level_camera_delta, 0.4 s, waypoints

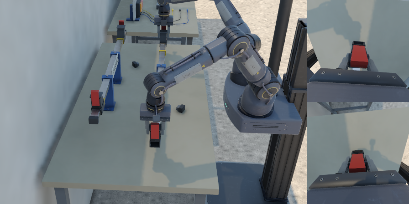R 66 850 2116, 0 100 0, 100 0 -5, 45. L 12 847 1140, 1 99 14, -100 0 6, 45. Base. Camera 971, 0 53 85, 100 -1 0

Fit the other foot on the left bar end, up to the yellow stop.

R497498443500500500490 L503499557500500500490 B500500500
